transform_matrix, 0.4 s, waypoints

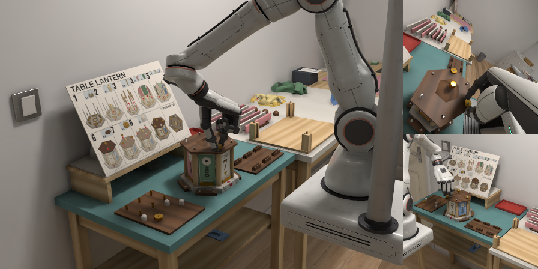R 478 45 169, 0 0 -100, -34 -94 0, 5, tips 12 47 177, 30 83 178, 10 63 99, -14 58 89, -31 58 79. Base. Camera -338 1160 720, 58 -73 -35, -79 -61 -3
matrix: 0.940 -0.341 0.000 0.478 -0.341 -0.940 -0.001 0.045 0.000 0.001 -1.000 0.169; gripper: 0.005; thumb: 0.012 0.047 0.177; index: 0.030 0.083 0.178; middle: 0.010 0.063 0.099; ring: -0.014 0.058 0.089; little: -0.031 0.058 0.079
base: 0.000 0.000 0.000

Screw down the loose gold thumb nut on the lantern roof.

matrix: 0.940 -0.342 0.000 0.478 -0.342 -0.940 -0.001 0.045 0.000 0.001 -1.000 0.169; gripper: 0.000; thumb: 0.024 0.050 0.175; index: 0.023 0.080 0.176; middle: 0.010 0.063 0.098; little: -0.030 0.058 0.079
